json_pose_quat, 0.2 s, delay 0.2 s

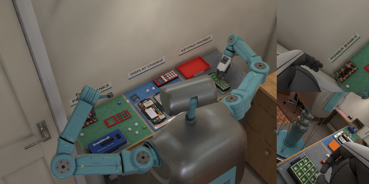R 405 -510 52, -3 3 -100, -23 97 3, 0, tips 17 35 106, 19 56 108, 6 45 63. L 413 299 324, 0 0 -100, -100 0 0, 96, tips 15 12 123, 21 -106 124, 4 -106 125. Base. Camera -590 612 1551, 58 -33 -74, -53 -84 -4
{"right": {"position": [0.405, -0.510, 0.052], "rotation": [0.016, 0.114, -0.993, -0.016], "gripper": 0.000, "thumb": [0.017, 0.035, 0.106], "index": [0.019, 0.056, 0.108], "middle": [0.006, 0.045, 0.063]}, "left": {"position": [0.413, 0.299, 0.324], "rotation": [0.000, -0.707, 0.707, 0.000], "gripper": 0.096, "thumb": [0.015, 0.012, 0.123], "index": [0.021, -0.106, 0.124], "middle": [0.004, -0.106, 0.125]}, "base": [0.000, 0.000, 0.000]}

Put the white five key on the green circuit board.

{"right": {"position": [0.400, -0.509, 0.052], "rotation": [0.017, 0.269, -0.963, -0.012], "thumb": [0.018, 0.040, 0.104], "index": [0.019, 0.052, 0.106], "middle": [0.006, 0.045, 0.062]}, "left": {"position": [0.413, 0.299, 0.323]}}
